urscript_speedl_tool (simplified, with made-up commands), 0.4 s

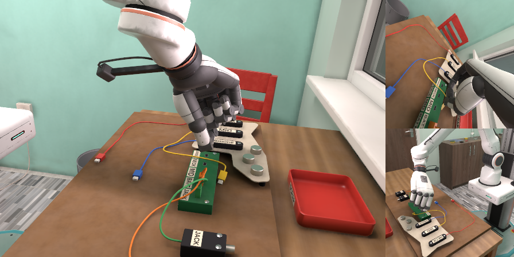R 55 279 557, 35 93 -9, 26 0 96, 0, tips 24 58 153, 26 76 156, 9 63 95, -14 59 85, -31 57 77. Base. Camera 1106, 2 40 92, 100 -6 0

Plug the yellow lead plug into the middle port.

speedl(in_tool([0.001, -0.001, 0.005, -0.07, 0.46, 0.01]), a=5)
rq_move(251)
set_thumb([0.000, -0.033, 0.004])
set_index([-0.002, 0.031, 0.005])
set_middle([0.000, -0.001, 0.006])
set_ring([-0.001, 0.000, 0.012])
set_little([0.002, -0.005, 0.013])
set_base([0.000, 0.000, 0.000])
